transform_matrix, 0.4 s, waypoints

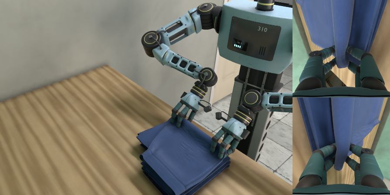R 452 -105 72, 69 -14 -71, 70 -11 70, 3, tips 18 -7 130, 19 13 131, -19 8 132, -19 -11 130. L 494 102 72, 69 -14 -71, -70 14 -70, 3, tips 20 10 128, 19 -9 128, -19 -11 128, -19 5 127. Base. Camera 1172 374 778, -62 -55 -56, -66 75 -1
right matrix: 0.176 0.704 0.688 0.452 0.984 -0.111 -0.139 -0.105 -0.021 0.701 -0.713 0.072; gripper: 0.003; thumb: 0.018 -0.007 0.130; index: 0.019 0.013 0.131; middle: -0.019 0.008 0.132; ring: -0.019 -0.011 0.130
left matrix: -0.199 -0.700 0.686 0.494 -0.980 0.139 -0.141 0.102 0.003 -0.700 -0.714 0.072; gripper: 0.003; thumb: 0.020 0.010 0.128; index: 0.019 -0.009 0.128; middle: -0.019 -0.011 0.128; ring: -0.019 0.005 0.127
base: 0.000 0.000 0.000

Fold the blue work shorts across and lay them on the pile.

right matrix: 0.178 0.705 0.686 0.444 0.984 -0.114 -0.139 -0.104 -0.020 0.700 -0.714 0.069; gripper: 0.000; thumb: 0.019 0.022 0.109; index: 0.019 -0.030 0.096; middle: -0.019 -0.036 0.092; ring: -0.019 0.031 0.095
left matrix: -0.199 -0.700 0.686 0.486 -0.980 0.141 -0.141 0.104 0.002 -0.700 -0.714 0.069; gripper: 0.000; thumb: 0.019 -0.015 0.112; index: 0.019 0.027 0.100; middle: -0.019 0.025 0.101; ring: -0.019 -0.028 0.099
